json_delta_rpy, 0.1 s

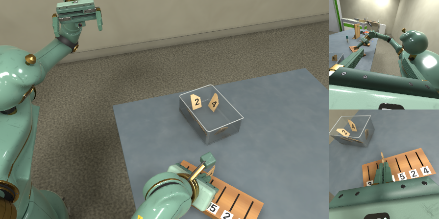R 697 -231 79, 56 49 -66, 65 -76 -1, 2. L 430 193 288, 4 -100 -7, -100 -4 -3, 110. Camera 526 -594 716, 13 69 -71, 98 -19 0

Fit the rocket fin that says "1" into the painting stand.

{"right": {"position": {"x": 1.5, "y": -2.3, "z": -5.1}, "rotation": {"roll": 0.6, "pitch": -1.4, "yaw": 1.0}, "grip": 0.00}}
